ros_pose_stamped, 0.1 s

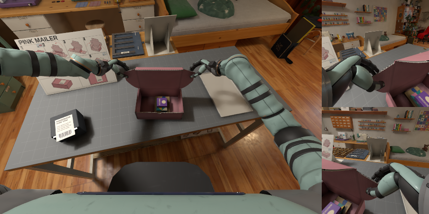R 559 -146 189, 2 67 -74, 100 -1 2, 25, tips 13 21 105, 17 59 106, 4 59 105. L 559 164 189, 1 -67 -74, -100 1 -2, 26, tips 12 -20 104, 18 -59 105, 3 -59 105. Base. Head 0 55. Camera 84 0 625, 54 0 -84, 0 -100 0
right_pose: {position: {x: 0.5594, y: -0.1460, z: 0.1891}, orientation: {x: -0.659, y: -0.660, z: -0.262, w: 0.246}}
right_gripper: {position: 0.0253}
right_thumb: {thumb_x: 0.0129, thumb_y: 0.0208, thumb_z: 0.1046}
right_index: {index_x: 0.0173, index_y: 0.0588, index_z: 0.1057}
right_middle: {middle_x: 0.0036, middle_y: 0.0586, middle_z: 0.1048}
left_pose: {position: {x: 0.5591, y: 0.1638, z: 0.1889}, orientation: {x: 0.655, y: -0.666, z: 0.259, w: 0.246}}
left_gripper: {position: 0.0259}
left_thumb: {thumb_x: 0.0125, thumb_y: -0.0201, thumb_z: 0.1043}
left_index: {index_x: 0.0176, index_y: -0.0586, index_z: 0.1052}
left_middle: {middle_x: 0.0034, middle_y: -0.0586, middle_z: 0.1053}
base: {forward: 0.0000, left: 0.0000, turn_left: 0.000}
head: {pan: 0.002, tilt: 0.959}

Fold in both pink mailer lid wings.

right_pose: {position: {x: 0.5595, y: -0.1461, z: 0.1892}, orientation: {x: -0.659, y: -0.660, z: -0.262, w: 0.246}}
right_gripper: {position: 0.0241}
right_thumb: {thumb_x: 0.0129, thumb_y: 0.0222, thumb_z: 0.1046}
right_index: {index_x: 0.0173, index_y: 0.0564, index_z: 0.1057}
right_middle: {middle_x: 0.0036, middle_y: 0.0575, middle_z: 0.1053}
left_pose: {position: {x: 0.5593, y: 0.1642, z: 0.1890}, orientation: {x: 0.655, y: -0.665, z: 0.260, w: 0.246}}
left_gripper: {position: 0.0245}
left_thumb: {thumb_x: 0.0126, thumb_y: -0.0214, thumb_z: 0.1042}
left_index: {index_x: 0.0176, index_y: -0.0571, index_z: 0.1052}
left_middle: {middle_x: 0.0034, middle_y: -0.0567, middle_z: 0.1053}
base: {forward: -0.0001, left: 0.0000, turn_left: 0.000}
